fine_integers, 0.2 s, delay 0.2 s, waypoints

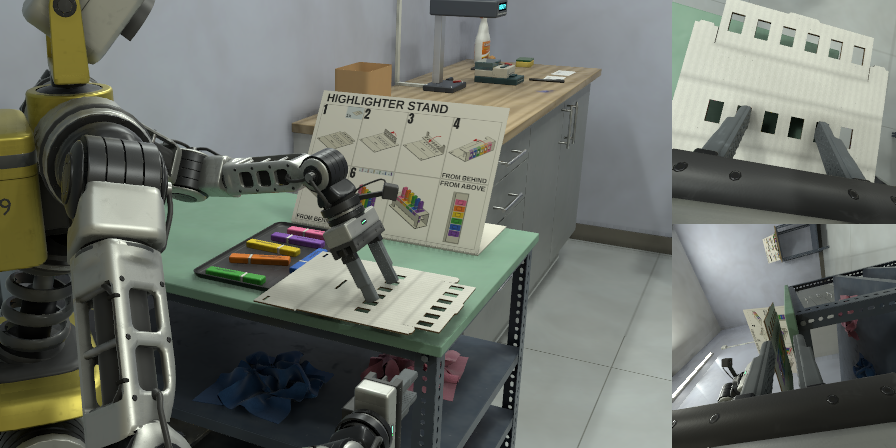R 424 -194 850, 79 62 0, 0 0 -100, 22. L 498 32 900, 32 -38 -87, -77 -64 0, 73. Base. Camera -81 -1064 1434, 39 86 -33, 91 -41 1
42408,-19412,84986,-14492,7071,-7048,2245,49814,3184,90030,25713,-12074,6836,7285,0,0,0

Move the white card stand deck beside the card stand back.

42445,-19345,85000,-14518,7015,-7084,2245,50577,1960,86630,25481,-12397,6871,8285,0,13,2
